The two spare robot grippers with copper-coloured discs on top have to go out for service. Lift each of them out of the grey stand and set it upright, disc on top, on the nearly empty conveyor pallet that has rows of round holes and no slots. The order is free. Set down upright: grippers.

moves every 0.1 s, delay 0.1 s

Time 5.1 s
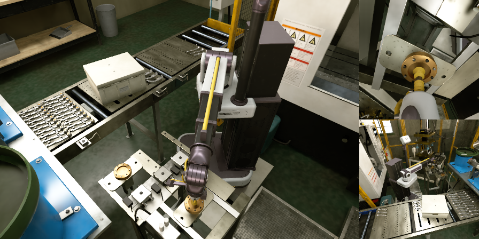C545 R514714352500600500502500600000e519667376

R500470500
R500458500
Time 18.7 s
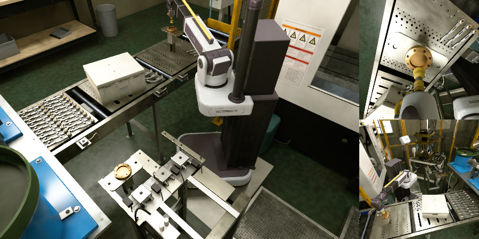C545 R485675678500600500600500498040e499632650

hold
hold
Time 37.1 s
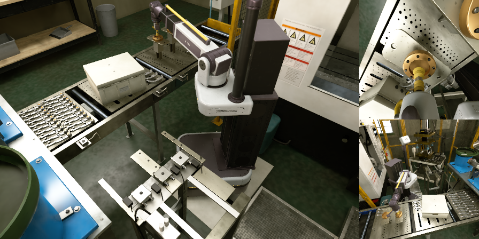C545 R460687654500600500598500518040e478643629

R500464500
R501462500
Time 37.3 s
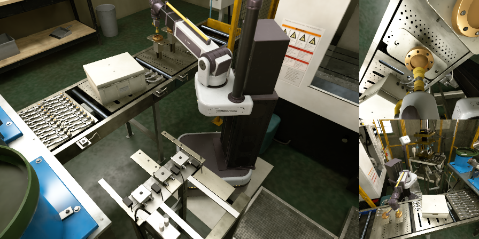C545 R460681654500600500598500518040e478638628

R502463499
R501470499
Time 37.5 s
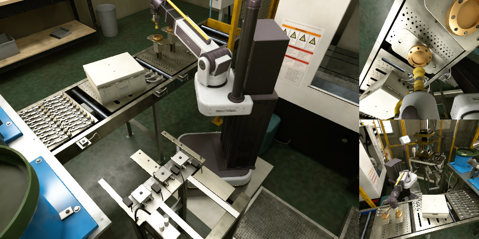C545 R460674654500600500598500518040e478632628

R501479500
R501488499
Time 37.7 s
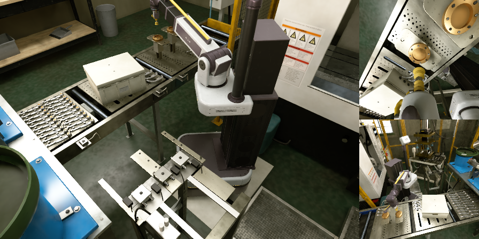C545 R460668654500600500598500518040e478626628

hold
hold
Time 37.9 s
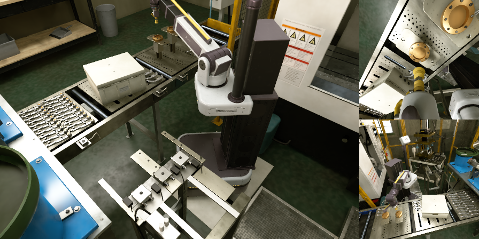C545 R460666654500600500598500518040e478624629

hold
hold
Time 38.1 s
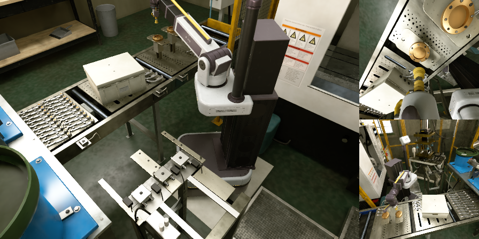C545 R460666654500600500598500518040e478624629

hold
hold
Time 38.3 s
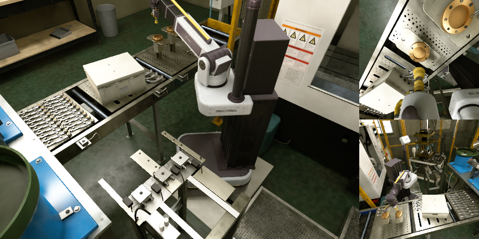C545 R460666654500600500598500518040e478624629

hold
hold
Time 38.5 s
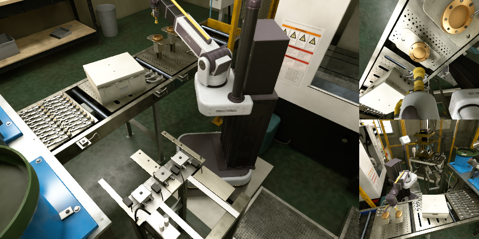C545 R460666654500600500598500518040e478624629

hold
hold
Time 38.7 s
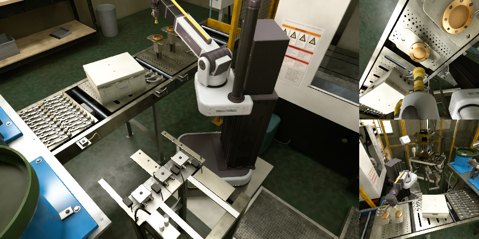C545 R460666654500600500598500518040e478624629

done
